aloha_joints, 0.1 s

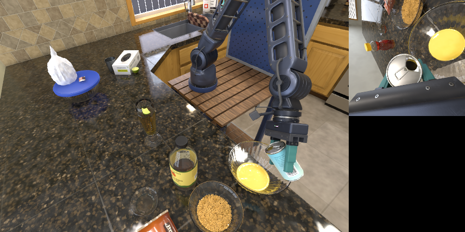R joints -102 25 -39 110 -16 10 -63, 463 628 1079, 49 47 -73, -33 -67 -66, 54. Camera 826 694 1543, -35 -63 -70, -83 55 -8
[-1.773, 0.443, -0.676, 1.927, -0.277, 0.178, -1.092, 0.49]

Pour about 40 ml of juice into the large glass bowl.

[-1.772, 0.442, -0.674, 1.928, -0.276, 0.178, -1.093, 0.40]
